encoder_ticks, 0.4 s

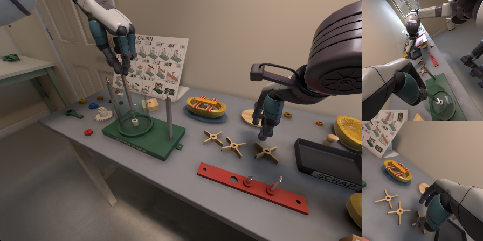R joints 150 41 -99 128 71 -77 83, 644 -22 109, 0 0 -100, 99 15 0, 43, tips 22 27 153, 34 90 154, 9 91 154. L joints 15 103 45 110 137 -81 -49, 559 379 239, 1 0 -100, -17 99 0, 0, tips 22 -44 153, 25 -67 155, 9 -56 78. Torso joints 262. Base. Camera 261 39 373, 71 36 -61, 45 -89 0
3757,2511,918,3505,2850,1171,2989,43,22,27,153,34,90,154,9,91,154,2216,3215,2556,3295,3606,1121,1486,0,22,-44,153,25,-67,155,9,-56,78,262,0,0,2048

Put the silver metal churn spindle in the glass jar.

3736,2552,895,3505,2815,1171,2985,46,21,25,153,34,91,155,9,92,155,2216,3215,2555,3295,3606,1121,1486,0,25,-60,147,28,-51,149,9,-56,78,262,0,0,2048
